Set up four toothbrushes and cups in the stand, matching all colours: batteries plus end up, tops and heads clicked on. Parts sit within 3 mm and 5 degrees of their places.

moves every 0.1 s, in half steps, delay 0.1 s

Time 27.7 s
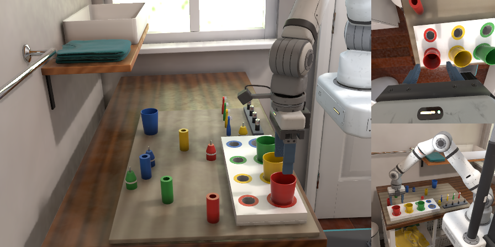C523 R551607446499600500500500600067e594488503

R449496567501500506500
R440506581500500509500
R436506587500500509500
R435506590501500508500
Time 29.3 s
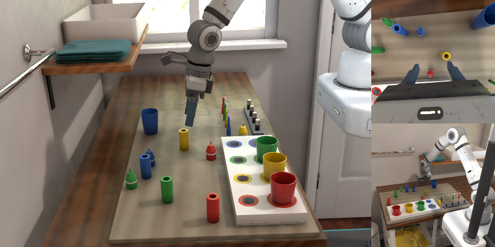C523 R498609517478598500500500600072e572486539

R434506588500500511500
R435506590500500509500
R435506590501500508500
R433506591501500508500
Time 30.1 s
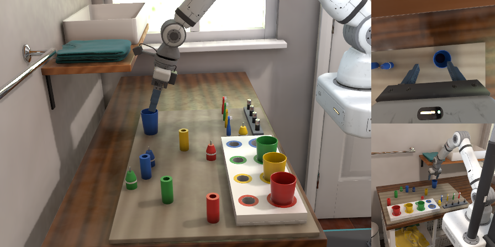C523 R471613553467594500500500600072e560496556

R485514520
R496510506
hold
hold
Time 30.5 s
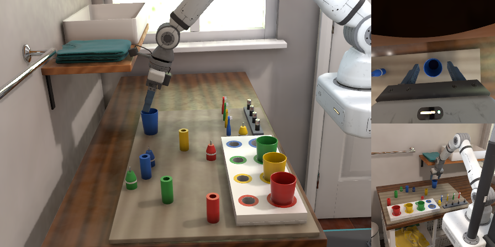C523 R468615557466594500500500600072e558498557

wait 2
R502508499
R504518498
R502532499
R502538499
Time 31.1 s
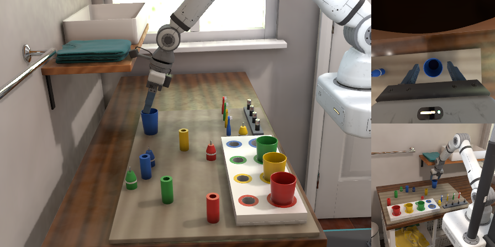C523 R468617557466594500500500600072e557500557

R500532500
R500518500500500500480
R500510500
hold
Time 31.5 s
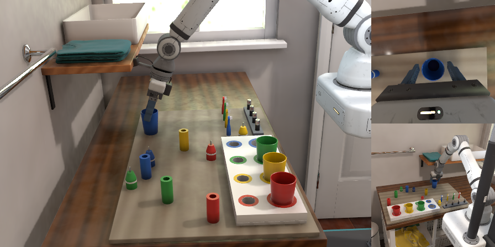C523 R468623557466594500500500600072e555502557

hold
hold
hold
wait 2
R507488497
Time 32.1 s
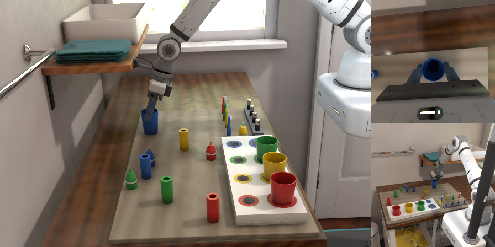C523 R468624557466594500500500600055e555502557

R517476490500502500500
R545470478500510500500
R574474465500520500500
R592480455500526500500
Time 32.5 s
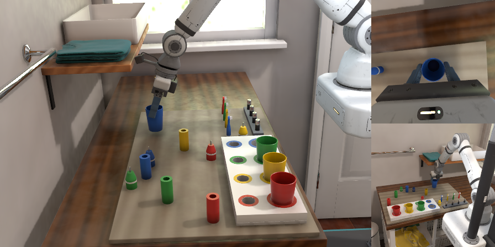C523 R477619552466594503507500600055e561495554

R598484450500528500500
R599488452500530500500
R599488452500530500500
R601488451500530500500
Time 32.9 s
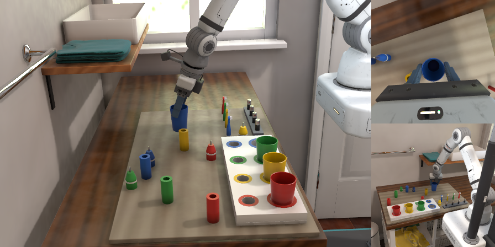C523 R498616542467594510527500596055e571485546

R601488451499530498500
R601488451497530499500
R602488453498530501500
R602490453500530500500
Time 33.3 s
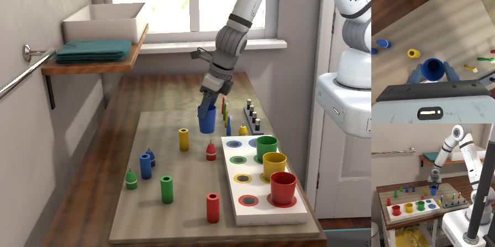C523 R516613534469594515544500590055e580480541

R601490451499530498500
R599490452499530498500
R599490452499528498500
R588496457499526498500
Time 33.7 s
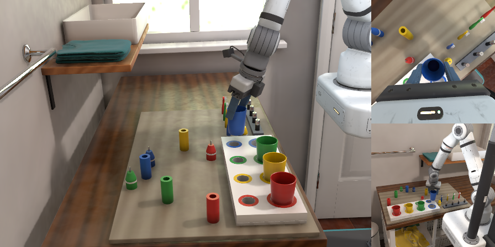C523 R537611524473594522562500578055e591475534

R573504463499522498500
R547512477499514498500
R524518489
R507514497500502500500
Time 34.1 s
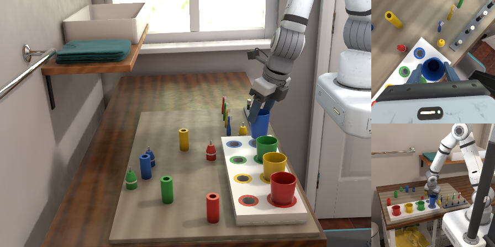C523 R550612517476594525571500570055e597474528

hold
hold
hold
hold
R500510500
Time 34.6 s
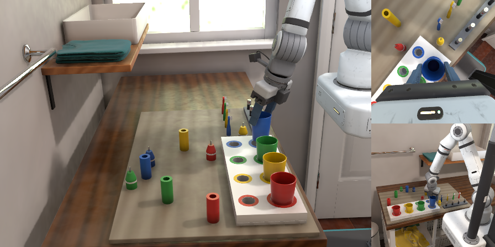C523 R551613517476594525572500570055e597474527

R501520502
R501528502
R500530500
R500528500
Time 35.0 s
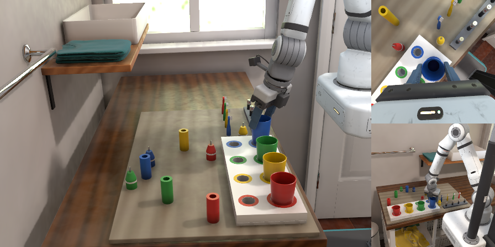C523 R551618517476594525572500570055e593477524

R499522498
R500512500
hold
hold
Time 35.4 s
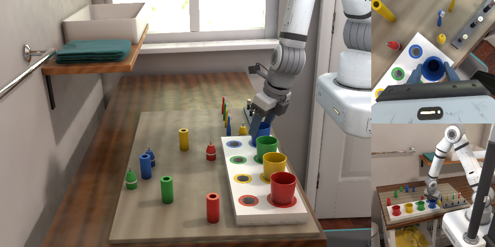C523 R550621517476594525572500570055e590479523

R500500500500500500512
hold
hold
hold
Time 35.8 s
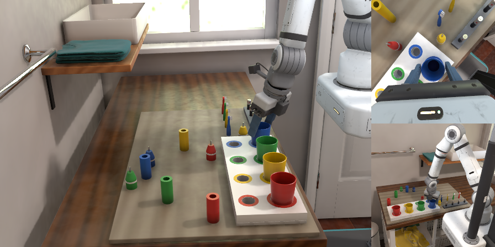C523 R550621517476594525572500570067e590479523

hold
hold
R500486500
R498468501
R495444502
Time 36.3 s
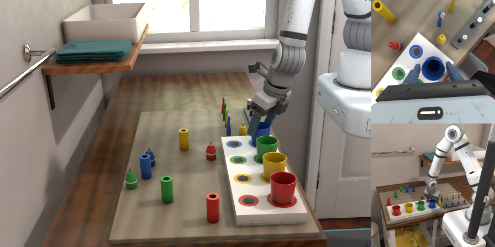C523 R550618517476594525572500570067e593477524

R488432503499500498500
R476444504498492496500
R460468504497482493477
R442492506495474489500
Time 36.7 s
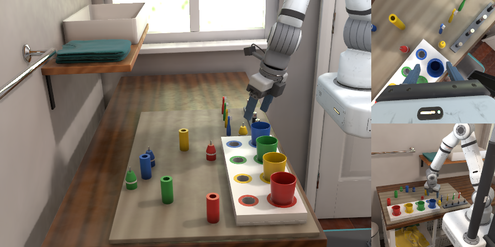C523 R546608518477595522567499574067e598472532

R430508509494468487500
R424516512494466487500
R423516510494466487500
R425514509496466486500
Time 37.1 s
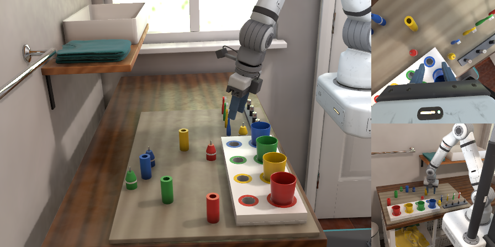C523 R530610520483598513549497587044e588476535

R425514509496466486500
R425516509494466487500
R426516511494466487500
R426514511494466487500
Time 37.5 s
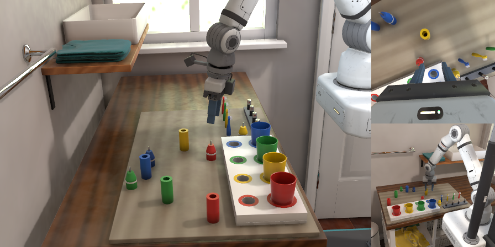C523 R515613522490599506526497596044e577483537

R426514511494468487500
R431516511495470489500
R440518509496472491500
R461520506497480493500
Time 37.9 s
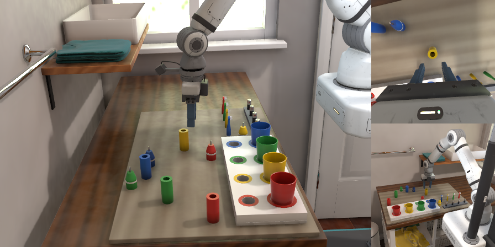C523 R500617524498600501505499600044e565492540

R481518502498490496500
R495510502
R498502501
hold
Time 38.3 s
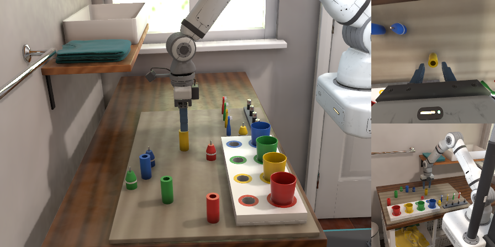C523 R498619524500600500500500600044e562495540

hold
hold
R500510500
R500522500
R500536500
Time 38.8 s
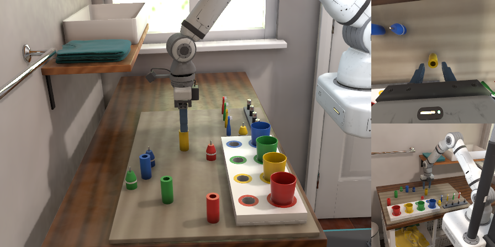C523 R498621524500600500500500600044e561496540

R500540500
R500534500
R502522499500500500460
R500512500500500500460
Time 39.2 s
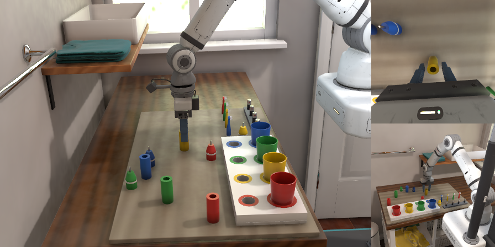C523 R498628524500600500500500600044e558500539

R500504500500500500460
R500502500500500500460
hold
hold
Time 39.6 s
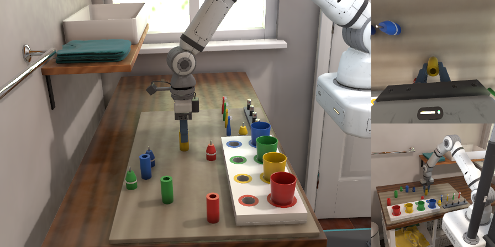C523 R498629524500600500500500600026e558501539

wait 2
R502486499
R505470496
R512452484
R522442466
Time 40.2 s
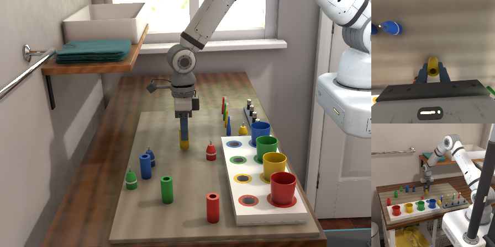C523 R498625523500600500500500600026e561497539

R537448444
R546462427
R552478416
R555486412
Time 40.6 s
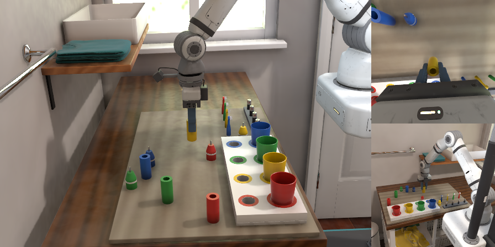C523 R506616511500600501500499600026e569491532

R557494411
R557498411
R555502412
R555502412
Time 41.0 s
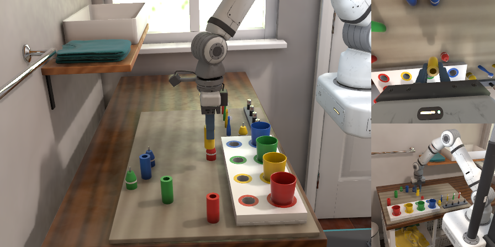C523 R518615493500600501500499600026e575489523

R555502412
R554502415
R548508426
R538514442
